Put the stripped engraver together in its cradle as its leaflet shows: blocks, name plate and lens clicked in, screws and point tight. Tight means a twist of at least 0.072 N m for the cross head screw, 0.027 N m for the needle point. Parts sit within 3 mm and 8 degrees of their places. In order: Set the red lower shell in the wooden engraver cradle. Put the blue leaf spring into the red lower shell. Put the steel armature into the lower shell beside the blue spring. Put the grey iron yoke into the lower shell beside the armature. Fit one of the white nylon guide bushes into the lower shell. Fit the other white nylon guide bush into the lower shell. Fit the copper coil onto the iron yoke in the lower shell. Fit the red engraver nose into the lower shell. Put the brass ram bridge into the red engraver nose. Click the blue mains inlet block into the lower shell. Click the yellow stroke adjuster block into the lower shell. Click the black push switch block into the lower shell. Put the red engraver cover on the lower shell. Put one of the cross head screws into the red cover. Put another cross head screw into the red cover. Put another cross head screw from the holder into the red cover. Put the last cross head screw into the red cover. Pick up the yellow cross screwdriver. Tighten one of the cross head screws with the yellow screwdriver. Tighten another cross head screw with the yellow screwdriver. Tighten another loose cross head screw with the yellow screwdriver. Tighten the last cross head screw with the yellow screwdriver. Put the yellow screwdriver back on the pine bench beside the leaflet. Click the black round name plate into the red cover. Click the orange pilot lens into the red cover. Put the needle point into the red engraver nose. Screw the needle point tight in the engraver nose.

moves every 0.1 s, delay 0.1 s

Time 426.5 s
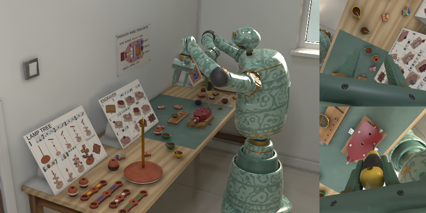C522 R581719853496600505580500560031e583661922 L531685763476596487404479520048e577658712

R500500499500470500500
R501500500
hold
hold
R501500500500500500500
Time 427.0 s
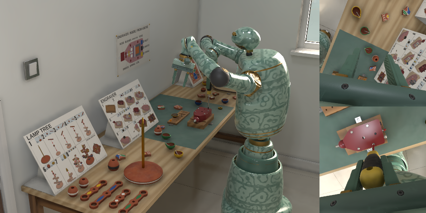C522 R581719853494600504554500584031e582665922 L531685763476596487404479520048e577658712

R501501499
R502503499
R501506500
R500507500500501500500
R500506500500509500500
R501504500500517501500
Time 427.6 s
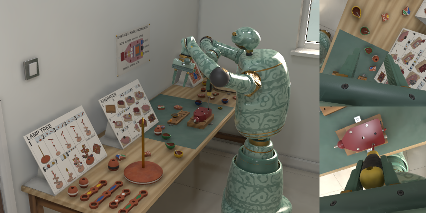C522 R581722853494600504555500583031e581666922 L531685763476596487404479520048e577658712

R501503500500521501500
R500503500499520500500
R500503500499516500500
R500500500500498500500
hold
